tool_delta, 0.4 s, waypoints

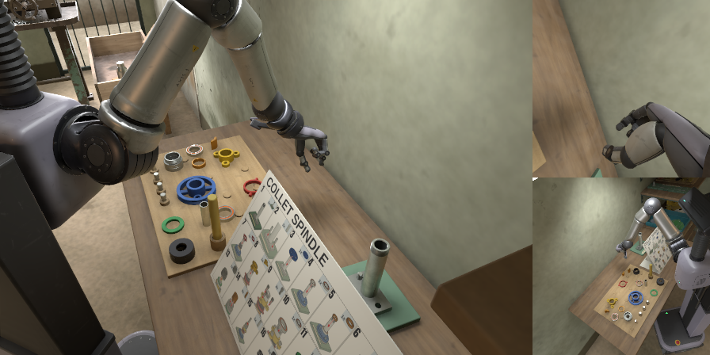R 110 548 734, 20 94 -29, 84 -2 54, 17, tips 13 19 104, 13 60 105, 5 36 62, -9 34 55. Base. Camera 730, -1 62 78, 100 1 0

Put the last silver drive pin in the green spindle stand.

R604481439486522447501t500500500i500499500m501500500r500500499 B500500500
